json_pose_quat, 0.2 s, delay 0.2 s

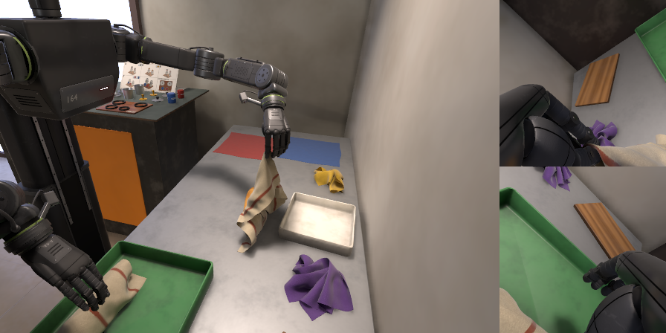R 381 -392 942, -5 0 -100, 100 1 -5, 81, tips 13 -11 103, 17 89 104, 4 90 105, -11 90 102, -24 88 86. L 642 5 1067, 3 -10 -99, -34 93 -10, 0, tips 13 -33 104, 19 -41 105, 2 -38 106, -11 -38 102, -24 -40 92. Base. Camera 755 -643 1383, -22 85 -48, 97 26 3
{"right": {"position": [0.381, -0.392, 0.942], "rotation": [0.018, -0.705, -0.709, 0.019], "gripper": 0.081, "thumb": [0.013, -0.011, 0.103], "index": [0.017, 0.089, 0.104], "middle": [0.004, 0.090, 0.105], "ring": [-0.011, 0.090, 0.102], "little": [-0.024, 0.088, 0.086]}, "left": {"position": [0.642, 0.005, 1.067], "rotation": [0.006, -0.173, 0.983, -0.051], "gripper": 0.000, "thumb": [0.013, -0.033, 0.104], "index": [0.019, -0.041, 0.105], "middle": [0.002, -0.038, 0.106], "ring": [-0.011, -0.038, 0.102], "little": [-0.024, -0.040, 0.092]}, "base": [0.000, 0.000, 0.000]}

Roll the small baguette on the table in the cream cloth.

{"right": {"rotation": [0.019, -0.704, -0.709, 0.020], "thumb": [0.013, -0.012, 0.103], "index": [0.017, 0.090, 0.105], "middle": [0.003, 0.090, 0.105], "little": [-0.024, 0.089, 0.085]}, "left": {"position": [0.643, 0.004, 1.071], "rotation": [0.006, -0.174, 0.983, -0.052], "thumb": [0.016, -0.055, 0.094], "index": [0.016, -0.027, 0.099], "middle": [0.004, -0.031, 0.102], "ring": [-0.011, -0.039, 0.102], "little": [-0.023, -0.041, 0.092]}}
